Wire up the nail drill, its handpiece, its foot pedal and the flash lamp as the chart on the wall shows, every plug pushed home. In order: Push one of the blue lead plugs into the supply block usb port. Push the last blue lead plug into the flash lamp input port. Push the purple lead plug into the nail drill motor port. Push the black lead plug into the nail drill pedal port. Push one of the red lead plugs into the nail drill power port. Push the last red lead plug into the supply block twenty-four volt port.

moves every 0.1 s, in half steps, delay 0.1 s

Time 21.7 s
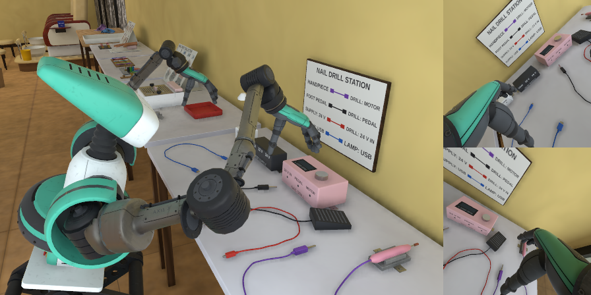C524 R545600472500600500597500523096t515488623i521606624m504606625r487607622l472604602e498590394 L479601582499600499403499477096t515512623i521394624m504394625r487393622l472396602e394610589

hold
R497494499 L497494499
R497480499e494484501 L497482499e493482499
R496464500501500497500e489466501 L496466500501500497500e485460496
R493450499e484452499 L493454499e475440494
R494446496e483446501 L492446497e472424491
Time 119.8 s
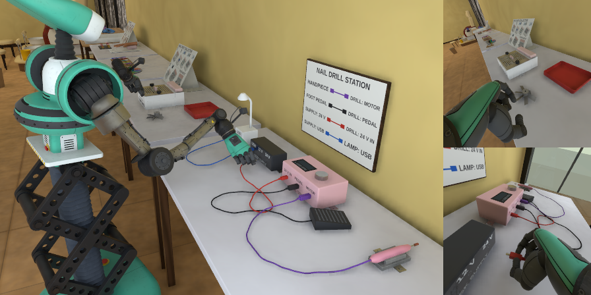C524 R529662573539590516538500408001t517534607i519556609m507544563r490542556l478542551e445634525 L401628699541591510521501402016t517475606i517431607m506457574r490460566l478461560e318631652

hold
R501500502
hold
hold
hold
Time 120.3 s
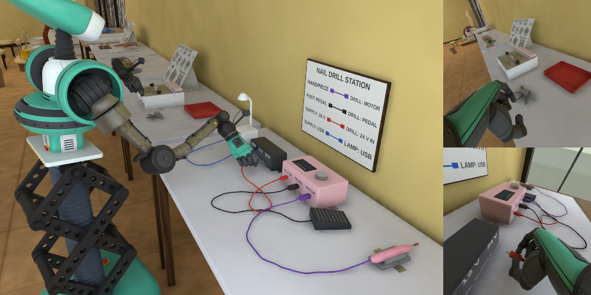C524 R530663573539590517538500408002t519534607i518556608m507544563r490543556l478542551e446633526 L401628699541591510521501402016t517475606i517431607m506457574r490460566l478461560e318631652

hold
hold
R501500497
hold
R499500498
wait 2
R511498504495494498500
R522498505488490497500
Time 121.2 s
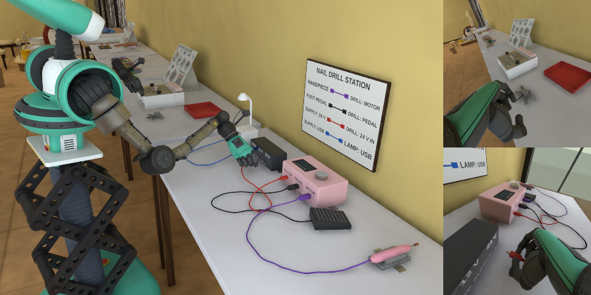C524 R531663573539591516539500408002t519534607i518556608m507544563r490543556l478542551e446633526 L401628699541591510521501402016t517475606i517431607m506457574r490460566l478461560e318631652

R526496508487488495500
R526496508488490497500
R523498507492494497500
R521498508
R516498506500504500500
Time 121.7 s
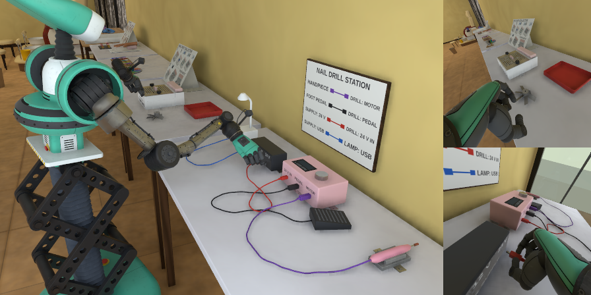C524 R537663575541591510546489412002t519534607i518556608m507544563r490543556l478542551e450630529 L402628699541591510521501402016t517475606i517431607m506457574r490460566l478461560e318631652

R511498506500510500500
R507500506500512500500t501518489
R505498502500510500500
R503498501
hold
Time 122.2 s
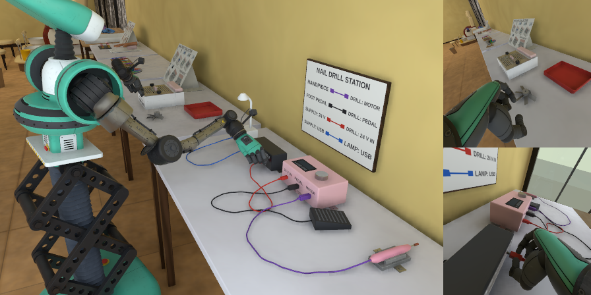C524 R540662576541591507539489409002t518534607i518556608m507544563r490543556l478542551e451628534 L401628699541591510521501402016t517475606i517431607m506457574r490460566l478461560e318631652

hold
hold
hold
hold
R505500502500512500500
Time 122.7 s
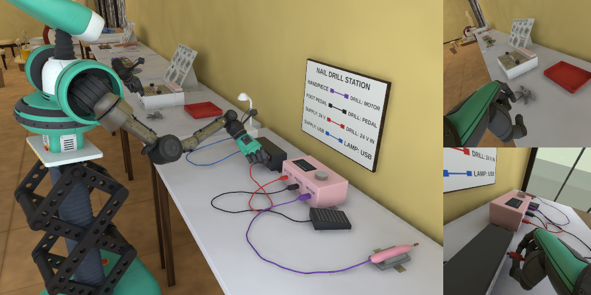C524 R540662576541591507539489409001t518534607i519556608m507544563r490543556l478542551e451628534 L401628699541591510521501402016t517475606i517431607m506457574r490460566l478461560e318631652

R511500504500522500500
R512500507502522499500
R514500507502516499500
R516500506500510500500
R518500505
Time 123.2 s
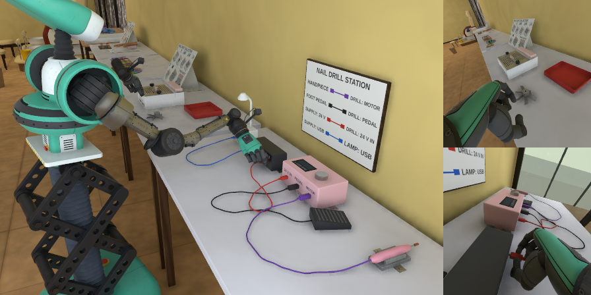C524 R541662577542591501525490404001t515534606i518556609m507544563r490543556l478542551e453623542 L401627699541591510521501402016t517475606i517431607m506457574r490460566l478461560e318631652

R520498506
R520498506
hold
hold
hold
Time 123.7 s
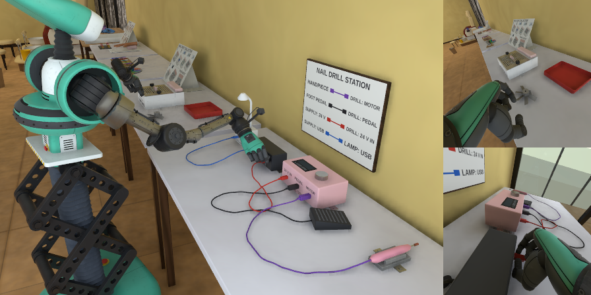C524 R543662577542591500524490403001t513535606i518557609m507544563r490543556l478542551e454621544 L401627699541591510521501402016t517475606i517431607m506457574r490460566l478461560e318631652

hold
R506500499500486500500t504509496i502489494
R501500497500474500500t501500500i500499500
R501500497500480500500t500499500i500501500
R501498497t499498500i500502500
R496488497t499497500i500502500
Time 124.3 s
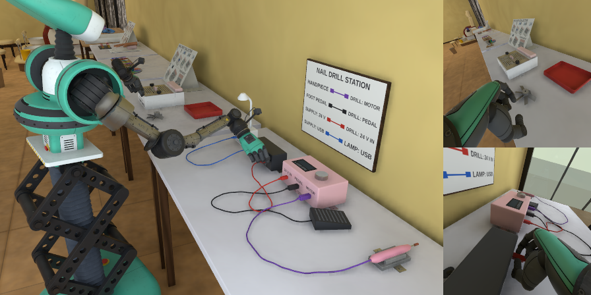C524 R543662577542591506536490407003t513533607i518558609m507544563r490543556l478542551e453625538 L401628699541591510521501402016t517475606i517431607m506457574r490460566l478461560e318631652

R490474494t500497500i500503500
R477458489t501492499i499509499m500499504r500499504l501498502
R465446486503500501500t503492501i499510499m500500506l500499502e497512466
R448436478504500500500t503496500m500500506r500498507l500499504
R434430472505498502500m500500506l500499503
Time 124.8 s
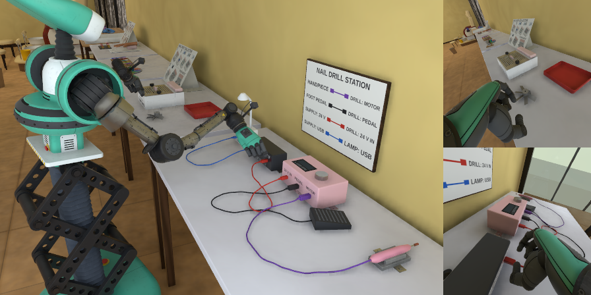C524 R537652575542591507536491407017t515524607i517568608m507544568r490542559l478541553e452628531 L402628699541591510521501402016t517475606i517431607m506457574r490460566l478461560e318631652

R426428471506498504500m500499505r500501503l501498504e478522462
R425426471506496504500t501498500i500503500r500500502l501499503e445540510
R425430471506496504500t499492501i499508500r500500502l501499504e412552557
R428438470505500502500t498488506i498513506m500500501l500500502e411542573
R442450474504502503500t498490506r500499501l500500502e432522563
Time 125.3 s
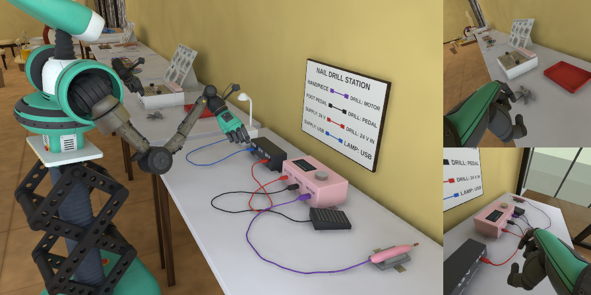C524 R517632567540591515539498408024t516520607i517575608m507543573r490541565l479539559e436638535 L401628699541591510521501402016t517475606i517431607m506457574r490460566l478461560e318631652

R458464480503500501500t499494504r500499501e454508548
R475476490t499497502e472502529
R489488494e487500515
R495496498t501499500
Rt501500500
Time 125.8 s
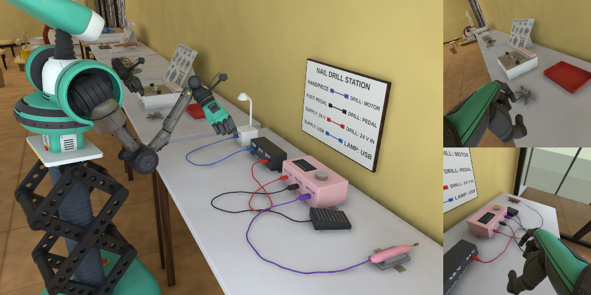C524 R508625563540590516539500408037t514511613i515583614m507543574r490540566l479539560e428640542 L401628699541591510521501402016t517475606i517431607m506457574r490460566l478461560e318631652

R500500500501500502500
hold
hold
hold
hold
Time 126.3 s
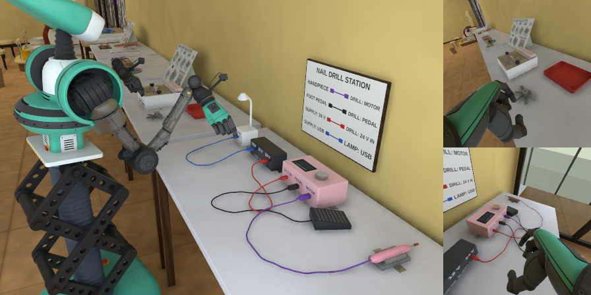C524 R508625563539591517539500408037t515511613i515583614m507543574r490540566l479539560e429640543 L401628699541591510521501402016t517475606i517431607m506457574r490460566l478461560e318631652

hold
hold
hold
hold
hold
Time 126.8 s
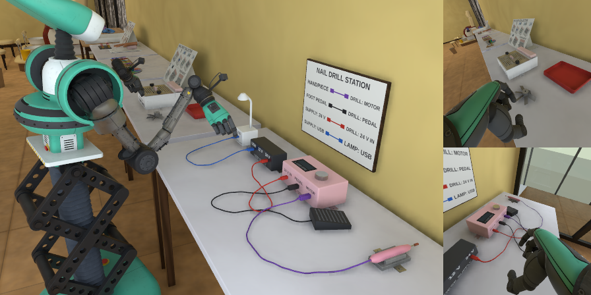C524 R508625563539591517539500408037t515511613i515583614m507543574r490540566l479539560e429640543 L401628699541591510521501402016t517475606i517431607m506457574r490460566l478461560e318631652

done
